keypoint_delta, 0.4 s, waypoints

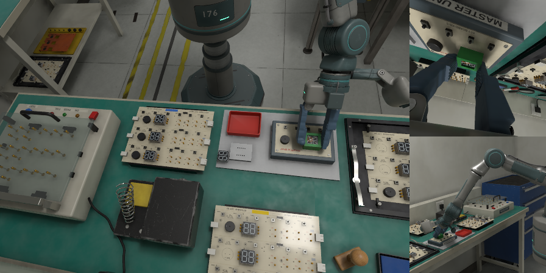R 216 614 284, -12 75 -65, 99 2 -16, 40. Camera 670, -12 88 46, 99 13 0

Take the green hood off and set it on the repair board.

R501476500507499499494499501
